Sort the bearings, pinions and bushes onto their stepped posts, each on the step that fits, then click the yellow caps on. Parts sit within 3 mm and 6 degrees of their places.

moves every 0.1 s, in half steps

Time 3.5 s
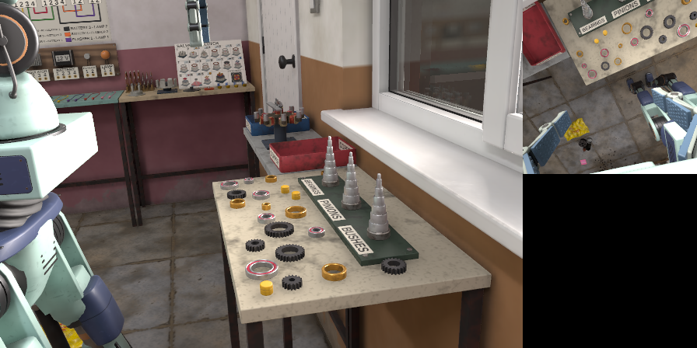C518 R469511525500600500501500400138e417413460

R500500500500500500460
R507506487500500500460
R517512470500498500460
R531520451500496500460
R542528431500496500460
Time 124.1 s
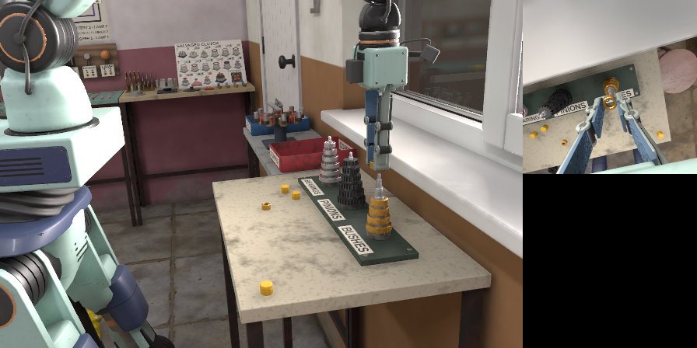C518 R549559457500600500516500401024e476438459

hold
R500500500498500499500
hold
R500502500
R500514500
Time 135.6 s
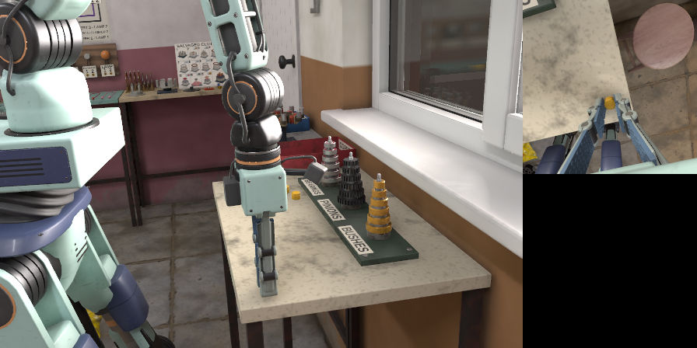C518 R498593418500600500517500401019e473440431

R503478502
R511454508
R533440523
R551438539
R564442548
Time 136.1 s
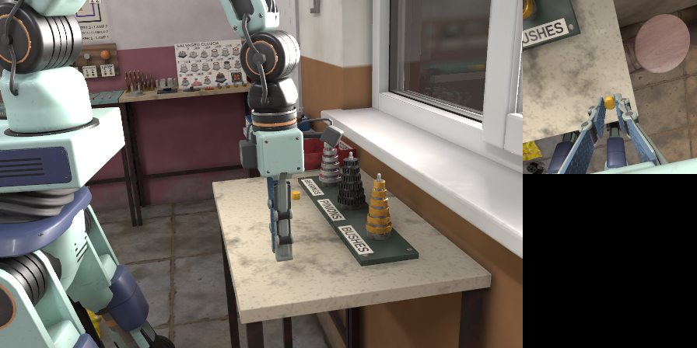C518 R504581423500600500517500401019e468432438

R569450552
R569454554
R572456554
R572456554
R569458554
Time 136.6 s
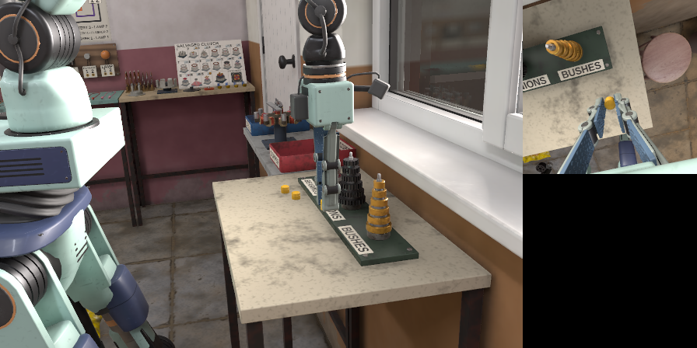C518 R526567439500600499517499401019e468431450

R571456556
R572458554
R572464554
R570472553
R556490542
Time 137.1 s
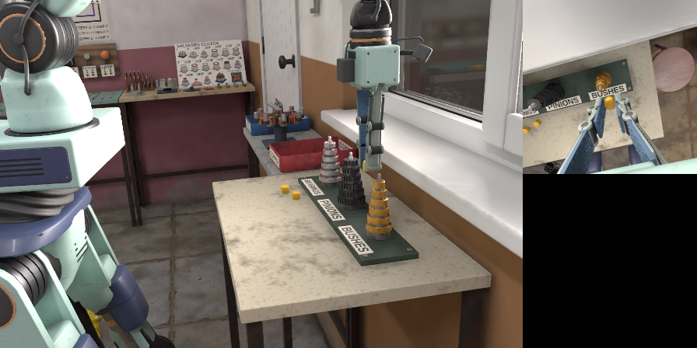C518 R545557454500600499517499401019e473435457

R539506531
R520508514
hold
R500500500
hold
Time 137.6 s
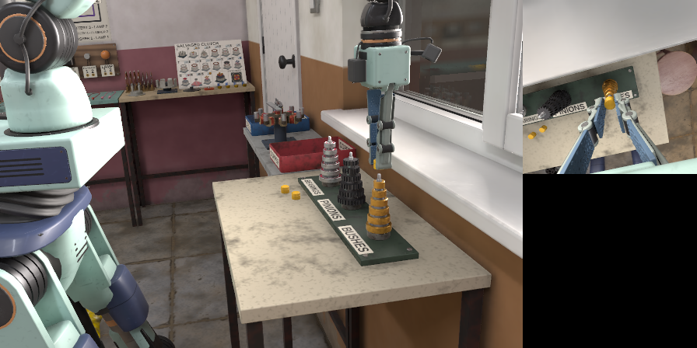C518 R549558457500600500517500401019e477438459

R500502500
R500508500
R500514500
R500516500
R500516500
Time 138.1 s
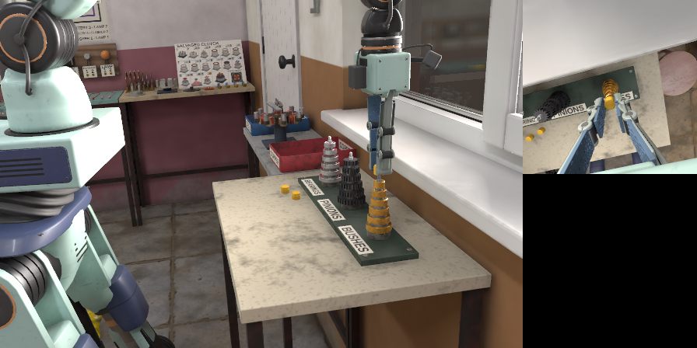C518 R549561457500600500517500401019e478439459

R498512499
R500510500
R500510500
R500514500
R500520500
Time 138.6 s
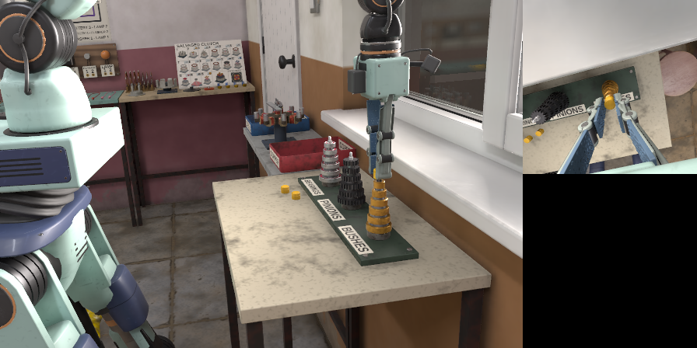C518 R549562457501600500517500401019e478440459

R500526500
R500528500
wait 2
R500534500
R500540500
R500542500
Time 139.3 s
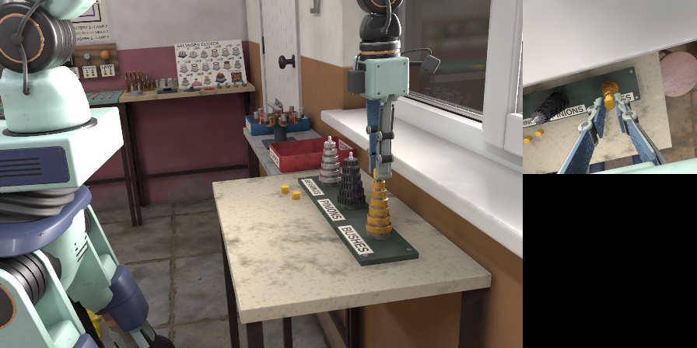C518 R549563457501600500517499401019e479440459

R500542500500500503500
hold
hold
R500518500
R500502500
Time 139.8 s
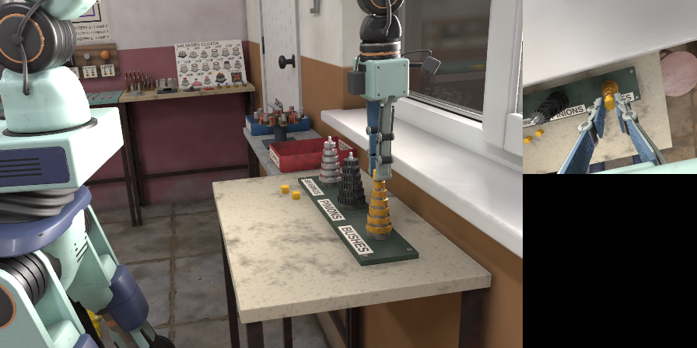C518 R549563457501600500517500401019e479440459

R500498500
hold
hold
R500498500500500500511
hold
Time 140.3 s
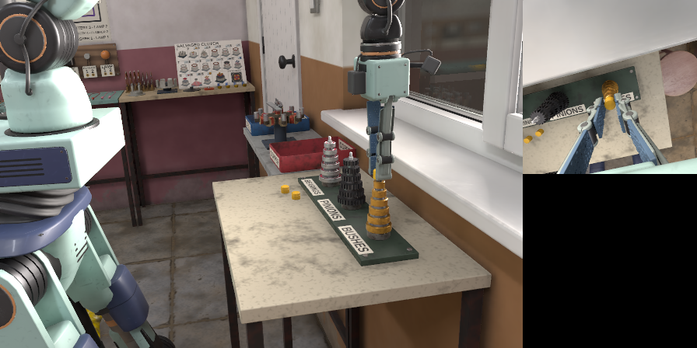C518 R549563457501600500517500401024e478440459

R500498500
hold
R496490499
R490474497
R472470497
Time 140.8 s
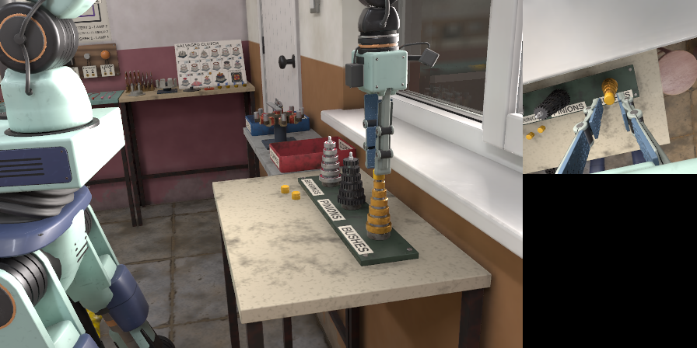C518 R547559456501600500517500401030e477438459

R452480498
R441500514
R441518544
R448532573499500502506
R457540587
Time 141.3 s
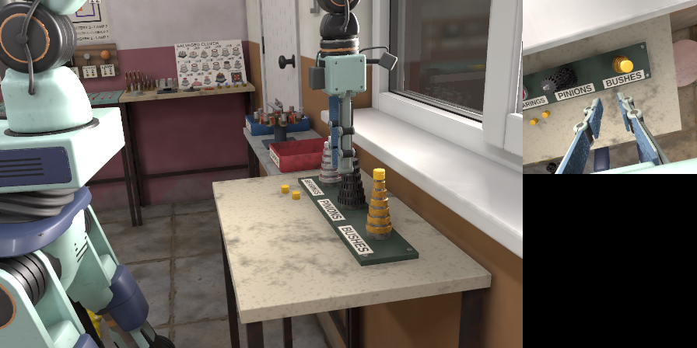C518 R533562468500600499517499401033e469431463

R465542590
R466540592
R468540593e503514554
R468540593e504518557
R468540593e502520556
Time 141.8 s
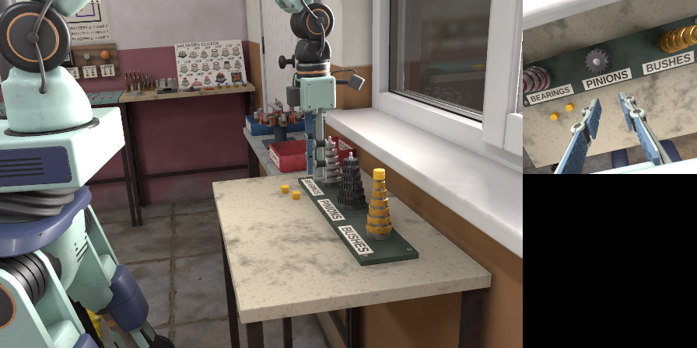C518 R525572491500600499517499401036e470435477

R468540593e502522556
R468542593e501526557
R470546589e501530557
R475546573e504532550
R482544549e507530535
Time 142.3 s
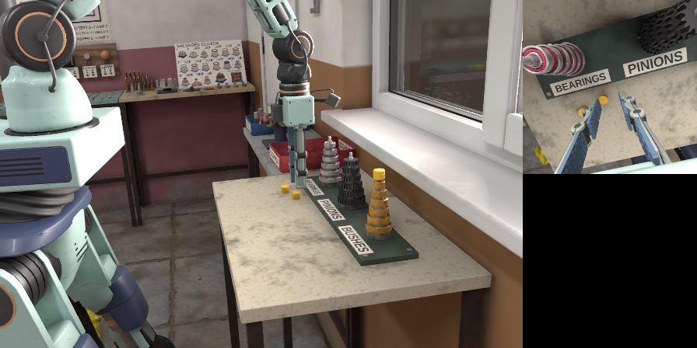C518 R516586516500600499517499401036e470443493

R490532527e508522520
R496516509e504510508
Re501500498
hold
R500498500
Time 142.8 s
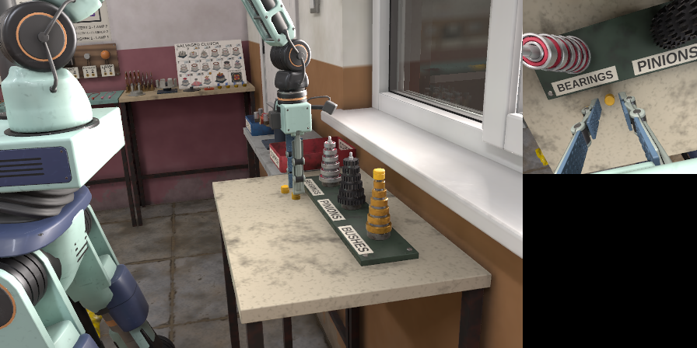C518 R515589518500600499517499401036e471446496

R500506500
R500518500
R500522500
R502516501
R502508501500500500472
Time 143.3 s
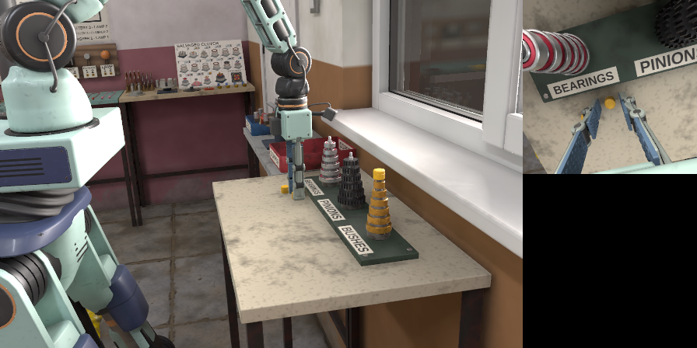C518 R515592518500600499517499401036e473448497

R500504500
hold
hold
hold
R500502500
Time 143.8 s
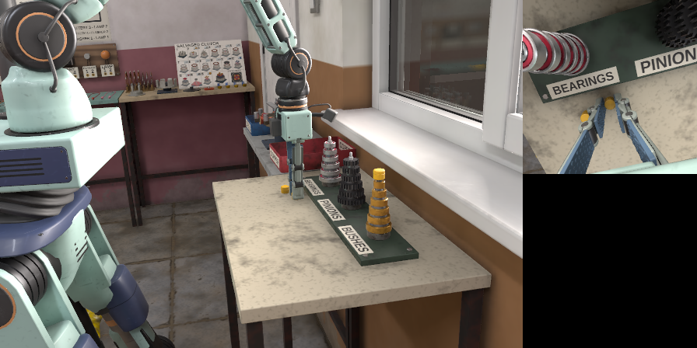C518 R515593518500600499517499401019e473449497

hold
hold
R502480501
R505456503
R514432508
R522422514
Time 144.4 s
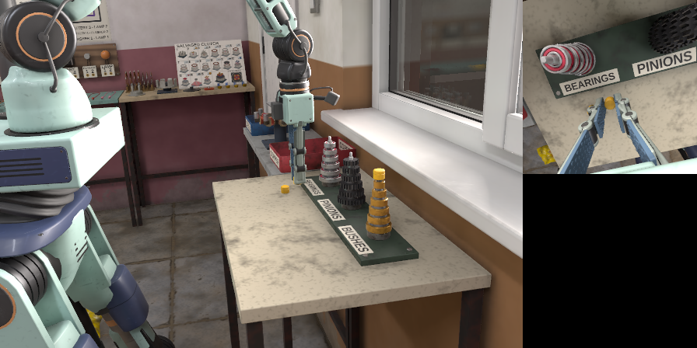C518 R517584519500600500517500401019e470444495

R532418518
R536420521
R541420525
R544426524
R547442527
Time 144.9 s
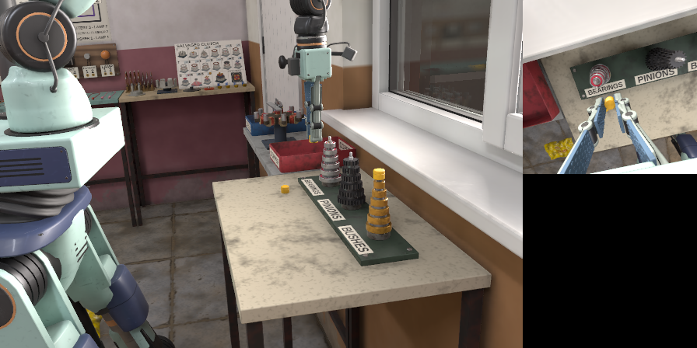C518 R527562525500600499517499401019e466438492

R547462527
R541486525
R532506518
R517510510
hold
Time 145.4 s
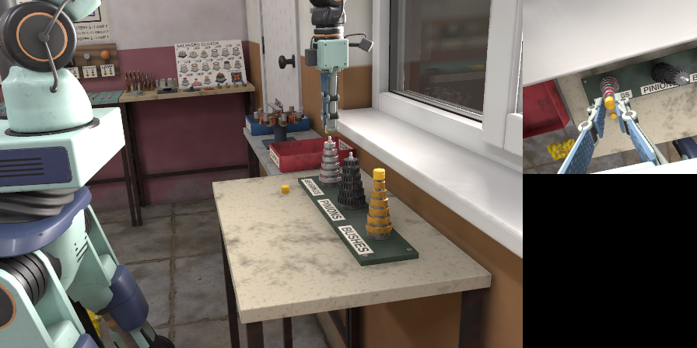C518 R537558530500600499517499401019e470444495

hold
R500500500501500498500
hold
hold
R500506500
